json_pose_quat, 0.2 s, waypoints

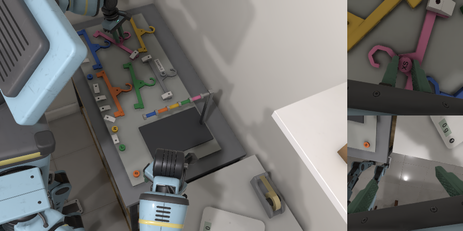R 374 -303 1079, 0 1 -100, 43 -91 -1, 110. L 544 537 814, 15 -22 -96, -85 -53 -1, 25. Base. Camera 188 -583 2072, 28 43 -86, 90 -42 8
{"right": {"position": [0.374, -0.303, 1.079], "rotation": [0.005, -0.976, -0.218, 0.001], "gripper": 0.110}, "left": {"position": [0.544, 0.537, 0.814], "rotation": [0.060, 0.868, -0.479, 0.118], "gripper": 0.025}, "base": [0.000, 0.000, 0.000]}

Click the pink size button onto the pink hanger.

{"right": {"position": [0.376, -0.301, 1.081], "rotation": [0.004, -0.976, -0.218, 0.001]}, "left": {"position": [0.543, 0.538, 0.810], "rotation": [0.058, 0.867, -0.481, 0.114], "gripper": 0.000}}
